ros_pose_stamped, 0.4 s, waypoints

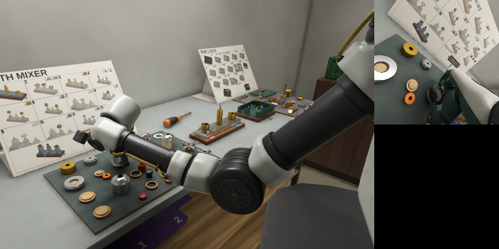R 592 -321 26, -9 -18 -98, 85 -53 2, 28, tips 17 17 107, 16 77 108, 6 44 67, -10 41 60, -22 41 54. Base. Camera 165 221 434, 34 -85 -39, -93 -37 2
pose: {position: {x: 0.5918, y: -0.3210, z: 0.0265}, orientation: {x: 0.871, y: 0.481, z: -0.082, w: 0.056}}
gripper: {position: 0.0283}
thumb: {thumb_x: 0.0167, thumb_y: 0.0171, thumb_z: 0.1074}
index: {index_x: 0.0164, index_y: 0.0771, index_z: 0.1077}
middle: {middle_x: 0.0059, middle_y: 0.0437, middle_z: 0.0671}
ring: {ring_x: -0.0100, ring_y: 0.0414, ring_z: 0.0598}
little: {little_x: -0.0217, little_y: 0.0406, little_z: 0.0540}
base: {forward: 0.0000, left: 0.0000, turn_left: 0.000}

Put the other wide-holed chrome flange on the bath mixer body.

pose: {position: {x: 0.5757, y: -0.3506, z: 0.1075}, orientation: {x: 0.886, y: 0.457, z: -0.063, w: 0.044}}
gripper: {position: 0.0137}
thumb: {thumb_x: 0.0167, thumb_y: 0.0292, thumb_z: 0.1044}
index: {index_x: 0.0175, index_y: 0.0640, index_z: 0.1037}
middle: {middle_x: 0.0059, middle_y: 0.0447, middle_z: 0.0650}
ring: {ring_x: -0.0100, ring_y: 0.0421, ring_z: 0.0584}
little: {little_x: -0.0214, little_y: 0.0406, little_z: 0.0536}
base: {forward: 0.0000, left: 0.0001, turn_left: 0.000}
